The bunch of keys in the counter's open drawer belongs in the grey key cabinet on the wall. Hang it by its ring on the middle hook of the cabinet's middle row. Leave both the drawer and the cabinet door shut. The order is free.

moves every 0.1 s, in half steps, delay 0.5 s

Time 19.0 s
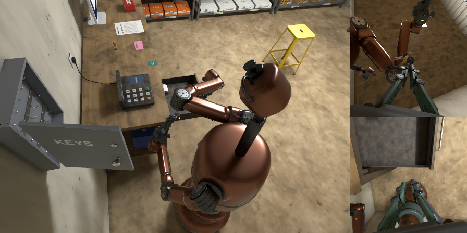C557 R566820495489599502587508548016e517735427 L503787433543417535436499577008e506833329

R602532568536466504500e555608603 L402414443534516469500
R602520577532464503500e573596618 L402414444534516469500
R599514586528462503500e588586625 L400416444534516467500
R593506593526462502500e601574623 L400416446534516467500
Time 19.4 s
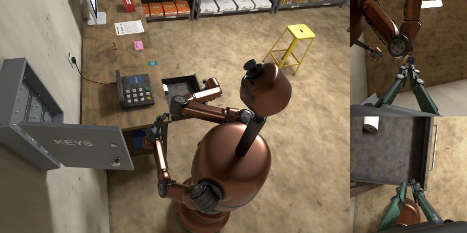C557 R573834508488596525582496557016e518755433 L486773423531406516443495582008e503830333

R586504600522460502500e609564618 L398416446534516467500
R579502607520460503500e615554609 L397416448534518467500
R568508609518458503500e619548598 L397416450534518467500
R559516608516458503500e620542584 L397416452534518467500
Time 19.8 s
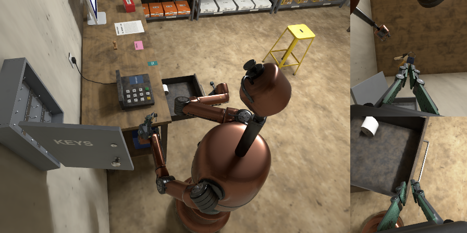C557 R590839520479589540570485570016e529772452 L469758413516401495449488585008e501826339

R546526599514456500500e616540569 L399416452534516467500
R533538589510456500500 L396416454532518467500
R520548574508456499500 L396416456530520469500
R508558560508456501500 L394416457530522469500
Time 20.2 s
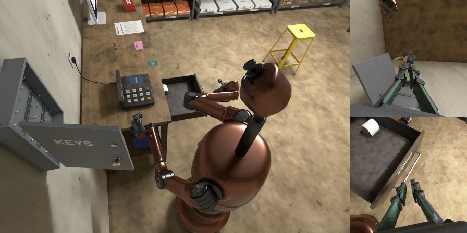C557 R606841540466583544549476584016e549782471 L449742403494404473455478587008e499821346

R497564542506454503500 L396416456528522468500
R487570526504454503500 L396416456526524468500
R483574513502456502500 L396418456524528468500
R479576503502456502500 L396418456524530468500
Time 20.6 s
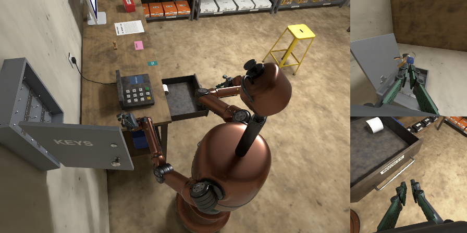C557 R612845555456580539529471591016e568789482 L434730396477412458458470586008e496814354

R476584498502462502500 L396418454522530469500
R471600493502470502500 L398416454520530469500
R475592494500482502500 L399416452517528472500
R483560493 L399416452512524476500
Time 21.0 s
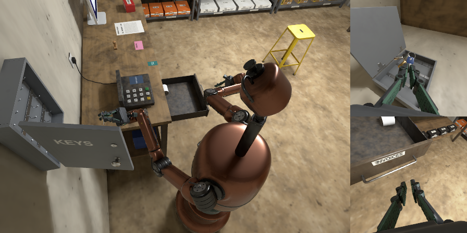C557 R612858562444579526500469595016e584795485 L414713387455428448464461585008e493805361

R492524497500498500500 L418432459509518483500
L450458475
hold
hold
